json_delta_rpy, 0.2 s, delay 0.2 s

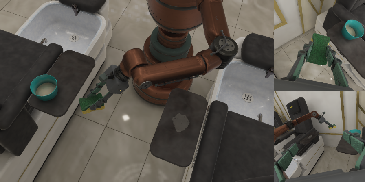R 481 -41 338, 17 97 -15, 98 -18 -3, 138. L 714 522 136, 63 -8 -77, -11 -99 1, 44. Camera 799 1045 1056, -25 -46 -85, -92 40 5

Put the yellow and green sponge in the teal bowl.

{"right": {"position": {"x": 0.0, "y": 0.1, "z": 0.0}}, "left": {"position": {"x": 27.9, "y": -36.6, "z": -0.9}, "rotation": {"roll": -0.4, "pitch": 0.1, "yaw": -4.7}, "grip": 0.31}}
